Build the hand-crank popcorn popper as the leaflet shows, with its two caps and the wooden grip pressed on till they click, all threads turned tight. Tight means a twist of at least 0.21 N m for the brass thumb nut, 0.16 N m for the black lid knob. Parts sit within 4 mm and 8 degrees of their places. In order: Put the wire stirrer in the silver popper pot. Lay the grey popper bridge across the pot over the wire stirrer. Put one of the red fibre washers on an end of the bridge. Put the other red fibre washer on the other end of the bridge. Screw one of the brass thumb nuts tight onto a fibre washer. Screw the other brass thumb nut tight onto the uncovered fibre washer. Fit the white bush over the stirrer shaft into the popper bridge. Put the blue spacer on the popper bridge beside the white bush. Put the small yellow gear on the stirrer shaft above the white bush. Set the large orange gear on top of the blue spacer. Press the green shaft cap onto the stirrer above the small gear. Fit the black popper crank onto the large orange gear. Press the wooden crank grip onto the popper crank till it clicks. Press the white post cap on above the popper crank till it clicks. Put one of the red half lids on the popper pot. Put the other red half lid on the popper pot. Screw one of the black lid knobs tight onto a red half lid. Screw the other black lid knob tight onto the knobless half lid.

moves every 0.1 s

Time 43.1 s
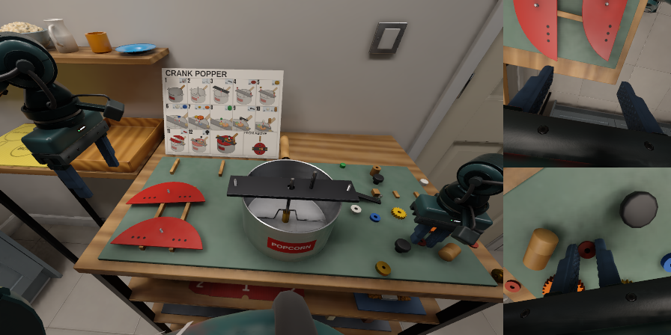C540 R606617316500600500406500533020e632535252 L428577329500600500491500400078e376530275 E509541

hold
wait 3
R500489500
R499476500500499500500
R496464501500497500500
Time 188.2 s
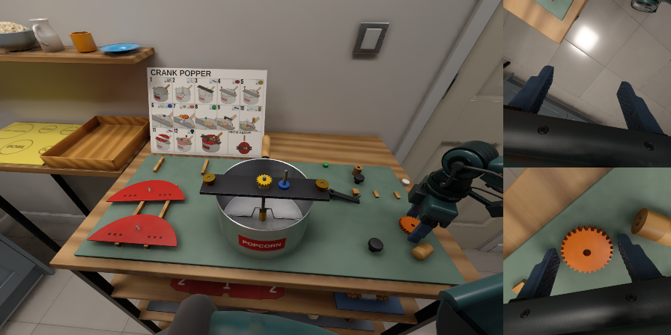C540 R606618326500600500451500413071e634548259 L396577293500600500529500404078e369529224 E487541

R500500500500500500460
R500500500500500500460
R500500500500500500460
R500500500500500500460
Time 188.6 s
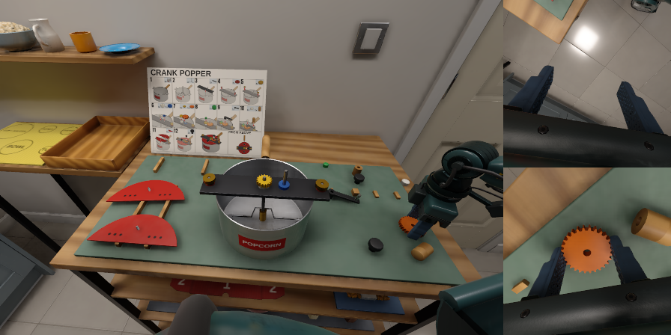C540 R606618326500600500451500413052e634548259 L396577293500600500529500404078e369529224 E487541

R500500500500500500490
R500500500500500500490
R500500500500500500490
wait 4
R500490500
R498479500500499500500
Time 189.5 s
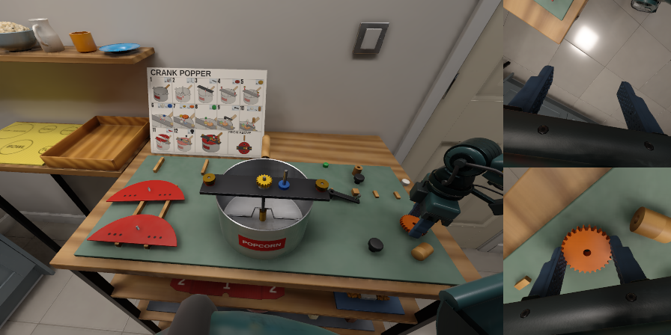C540 R606616326500600500451500413052e634548258 L396577293500600500529500404078e369529224 E487541

R491469501500496500500
R482462502500494500500
R473461503500492500500
R467465502499490500500
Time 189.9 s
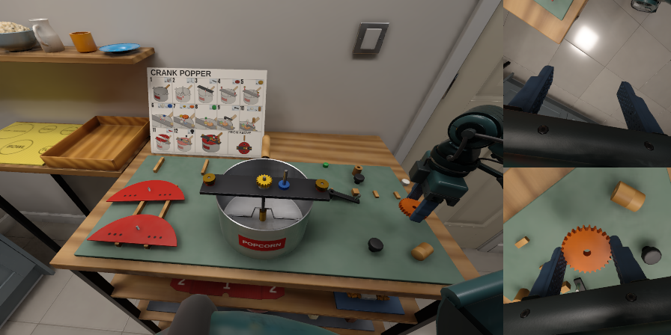C540 R599601327500600501458501409052e634547261 L396577293500600500529500404078e369529224 E487541

R462468502499488500500
R459471503500488501500
R457474504500487501500
R456477503500486500500
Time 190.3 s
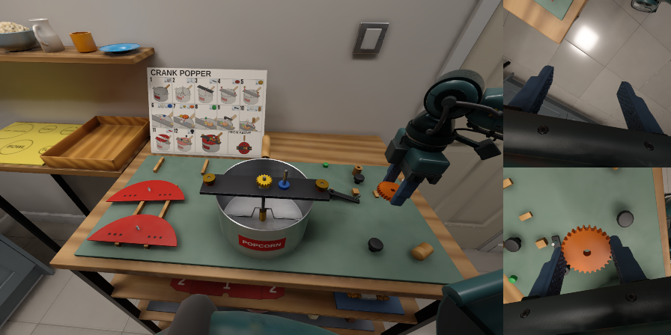C540 R581588328500600500476500403052e630540273 L396577293500600500529500404078e369529224 E487541

R454478503500486500500e483476534
R454479503500486501500e479474534
R454480504500486501500e477476533
R453483503499486501500e473477533
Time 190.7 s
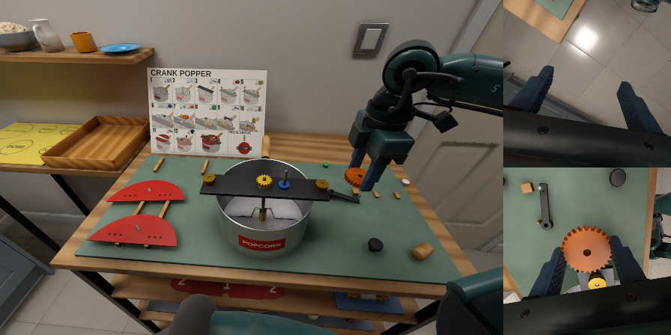C540 R558577330500600500501500400052e622530289 L396577294500600500529500404078e369529224 E487541

R453484503500486500500e470476531
R452484504500486500500
R452486504500487501500
R451488503500488501500
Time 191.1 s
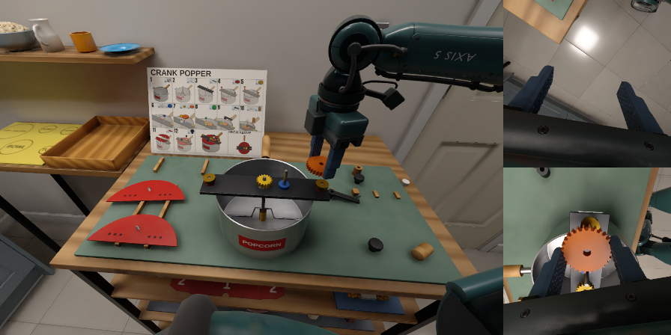C540 R540571332501600500519500402052e607520302 L396577293500600500529500404078e369529224 E487541

R451490503500490501500
R452493503500491501500
R460501503500493500500
R470506502500495500500
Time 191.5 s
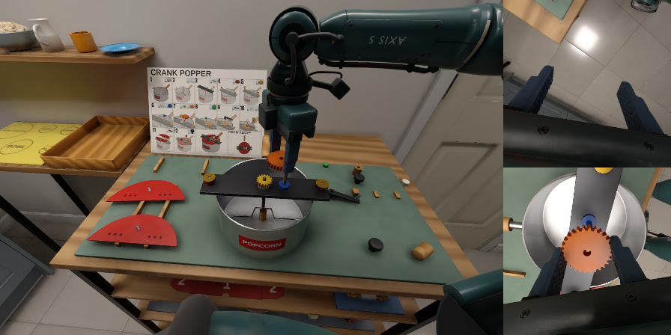C540 R520568334501600500532499405052e590515312 L396577293500600500529500404078e369529224 E487541

R483505501500497501500
R495502501
hold
R501500500
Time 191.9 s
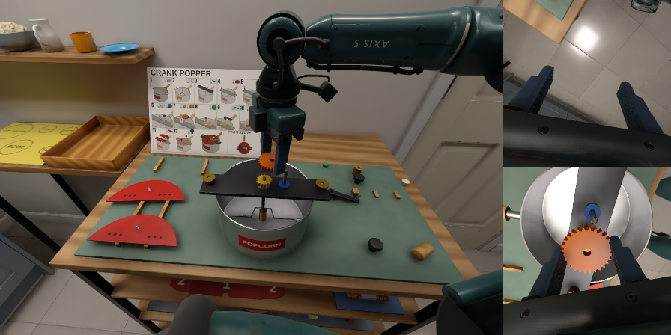C540 R515570334500600500535500406052e587516314 L396577293500600500529500404078e369529224 E487541

R502500500
R509501499
R516502498500501500500
R517505498
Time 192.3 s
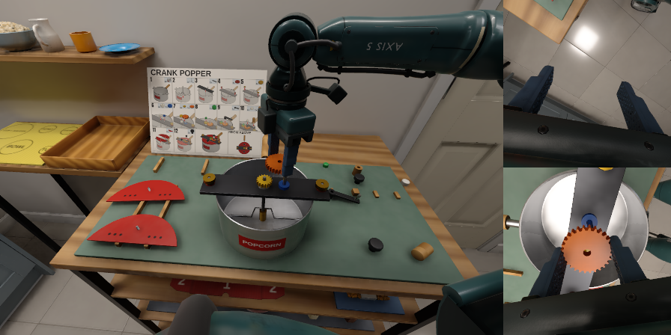C540 R520571334500600500534500406052e590517313 L396577293500600500529500404078e369529224 E487541

R514508498e513501494
R508509499
R503507500
R501505500
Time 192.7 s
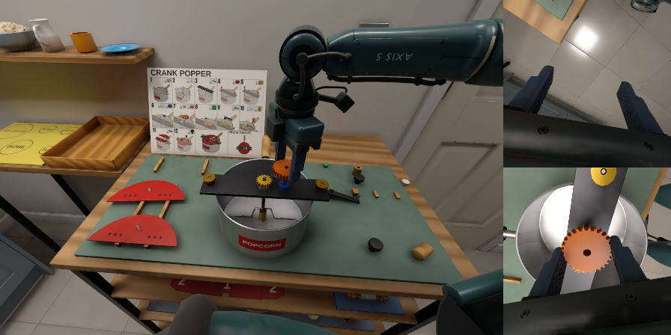C540 R523574333500600500534500406052e594518311 L396577293500600500529500404078e369529224 E487541

hold
hold
hold
R500510500
R500520500
